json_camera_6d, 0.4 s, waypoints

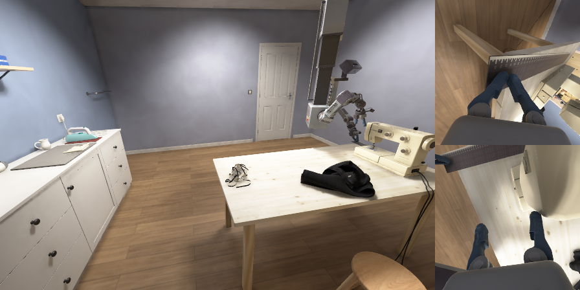R 1217 -180 1462, 31 88 37, 11 36 -93, 72. L 1456 -46 1792, 6 94 -34, 0 -34 -94, 0. Base. Camera 675, -4 -93 -36
{"right": {"position": [1.217, -0.180, 1.462], "rotation": [0.945, -0.328, -0.013, 0.111, 0.356, -0.928], "gripper": 0.072}, "left": {"position": [1.456, -0.046, 1.792], "rotation": [0.998, -0.062, 0.020, -0.002, -0.338, -0.941], "gripper": 0.000}, "base": [0.000, 0.000, 0.000]}

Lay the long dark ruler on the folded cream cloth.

{"right": {"position": [1.217, -0.180, 1.462], "rotation": [0.944, -0.329, -0.011, 0.113, 0.355, -0.928], "gripper": 0.072}, "left": {"position": [1.454, -0.065, 1.802], "rotation": [0.998, -0.053, 0.025, 0.003, -0.377, -0.926], "gripper": 0.016}, "base": [0.000, 0.000, 0.000]}
